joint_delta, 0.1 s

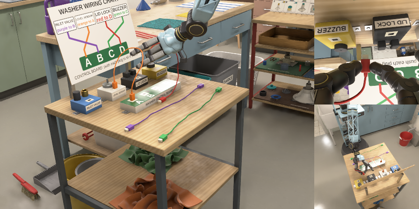R joints -2 52 -18 95 -35 -24 -41, 979 -147 125, 80 -4 -60, 15 98 13, 12, tips 0 -20 176, 30 95 176, 0 15 178, -30 95 176. Torso joints 567. Base. Camera 40 1140 619, 53 -74 -41, -82 -57 -5

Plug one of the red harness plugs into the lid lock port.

R499508517480451503490489t500511496i500500500m500485493r500499500
